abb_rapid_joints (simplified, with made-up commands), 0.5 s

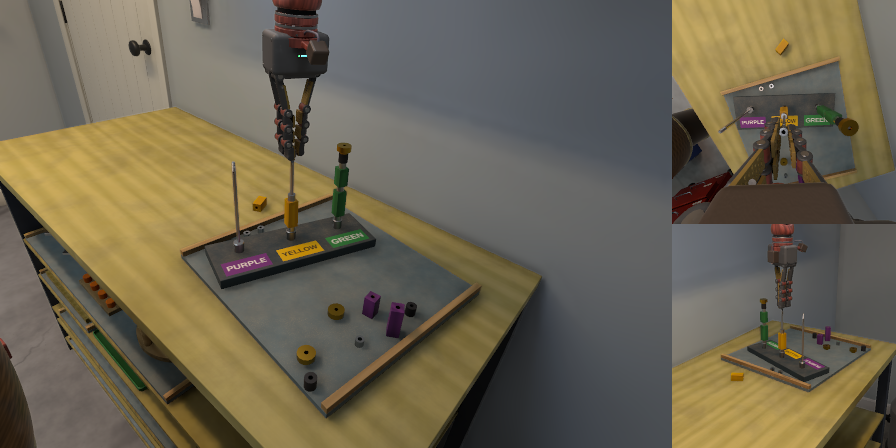R joints 15 22 28 79 1 51 -76, 641 -163 227, 0 1 -100, 87 -50 -1, 11. Torso joints 323. Base. Camera 107 -547 496, 74 40 -54, 51 -85 8
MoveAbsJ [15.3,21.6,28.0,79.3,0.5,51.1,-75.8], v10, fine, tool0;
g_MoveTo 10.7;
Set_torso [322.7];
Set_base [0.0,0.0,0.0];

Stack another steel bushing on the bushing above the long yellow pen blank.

MoveAbsJ [15.3,22.2,28.6,79.3,0.5,50.0,-75.8], v30, fine, tool0;
g_MoveTo 8.6;
Set_base [0.1,0.0,0.0];
